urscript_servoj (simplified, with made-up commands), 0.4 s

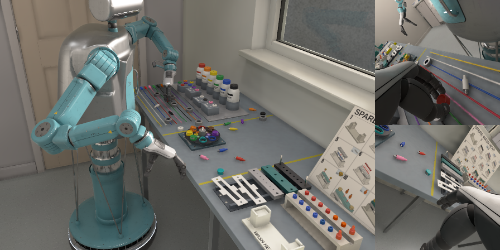R joints -33 42 53 126 65 -72 -5, 320 -495 59, 0 0 -100, 100 0 0, 96, tips 15 -12 123, 23 106 124, 6 106 125. L joints 108 77 -125 139 93 -39 -37, 294 203 45, -1 1 -100, -4 100 1, 18, tips 15 -28 124, 23 -61 125, 6 -62 125. Torso joints 264. Base. Camera 388 -1457 725, 1 89 -45, 100 0 1
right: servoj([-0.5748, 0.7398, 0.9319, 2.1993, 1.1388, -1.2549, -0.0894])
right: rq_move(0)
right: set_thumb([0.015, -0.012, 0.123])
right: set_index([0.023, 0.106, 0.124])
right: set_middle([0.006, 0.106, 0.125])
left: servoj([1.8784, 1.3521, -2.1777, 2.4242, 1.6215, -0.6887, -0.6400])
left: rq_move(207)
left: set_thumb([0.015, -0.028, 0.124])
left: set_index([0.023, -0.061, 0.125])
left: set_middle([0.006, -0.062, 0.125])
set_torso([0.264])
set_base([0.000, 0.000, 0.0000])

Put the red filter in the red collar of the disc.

right: servoj([-0.5751, 0.7387, 0.9329, 2.1991, 1.1405, -1.2544, -0.0909])
left: servoj([1.8264, 0.9381, -2.0550, 2.2568, 1.5433, -0.5927, -0.3084])
left: rq_move(247)
left: set_thumb([0.015, -0.039, 0.121])
left: set_index([0.023, -0.056, 0.124])
left: set_middle([0.006, -0.055, 0.123])
